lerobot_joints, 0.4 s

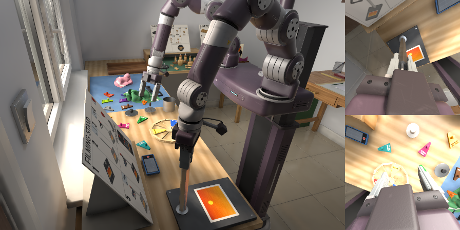R joints 19 30 29 106 80 16 -130, 443 -258 205, 28 19 -94, 54 -84 -1, 82. L joints 17 35 16 102 1 27 -56, 439 303 235, 2 -1 -100, -61 -79 -1, 23. Torso joints 795. Base. Camera 651 796 688, -27 -83 -48, -96 29 4
{"right_j1.pos": 19.3, "right_j2.pos": 30.0, "right_j3.pos": 28.8, "right_j4.pos": 106.1, "right_j5.pos": 80.1, "right_j6.pos": 16.0, "right_j7.pos": -130.3, "right_grip.pos": 87, "left_j1.pos": 17.2, "left_j2.pos": 34.5, "left_j3.pos": 15.9, "left_j4.pos": 102.1, "left_j5.pos": 1.3, "left_j6.pos": 26.6, "left_j7.pos": -56.2, "left_grip.pos": 25, "t1.pos": 795.1, "forward.pos": 0.0, "left.pos": 0.0, "turn_left.pos": 0.0}

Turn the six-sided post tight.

{"right_j1.pos": 19.3, "right_j2.pos": 29.9, "right_j3.pos": 28.9, "right_j4.pos": 106.1, "right_j5.pos": 80.2, "right_j6.pos": 16.0, "right_j7.pos": -130.4, "right_grip.pos": 87, "left_j1.pos": 17.3, "left_j2.pos": 33.9, "left_j3.pos": 16.8, "left_j4.pos": 102.0, "left_j5.pos": 0.9, "left_j6.pos": 26.3, "left_j7.pos": -107.0, "left_grip.pos": 14, "t1.pos": 795.1, "forward.pos": 0.0, "left.pos": 0.1, "turn_left.pos": 0.0}
